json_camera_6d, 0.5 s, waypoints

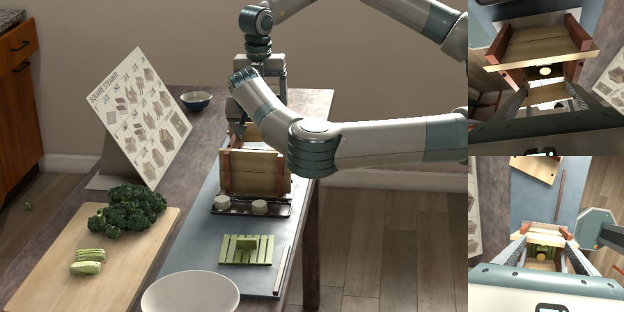R 77 -105 2057, 8 90 43, 98 1 -22, 100. L 70 -51 2028, 17 44 88, -98 -4 20, 103. Base. Camera 976, -5 -90 -44
{"right": {"position": [0.077, -0.105, 2.057], "rotation": [0.203, -0.433, 0.878, 0.976, 0.014, -0.219], "gripper": 0.100}, "left": {"position": [0.070, -0.051, 2.028], "rotation": [-0.128, 0.898, -0.420, -0.978, -0.043, 0.204], "gripper": 0.103}, "base": [0.000, 0.000, 0.000]}

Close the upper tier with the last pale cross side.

{"right": {"position": [0.077, -0.103, 2.059], "rotation": [0.203, -0.438, 0.876, 0.978, 0.046, -0.203], "gripper": 0.100}, "left": {"position": [0.069, -0.051, 2.029], "rotation": [-0.127, 0.898, -0.421, -0.978, -0.043, 0.205], "gripper": 0.107}, "base": [0.000, 0.000, 0.000]}
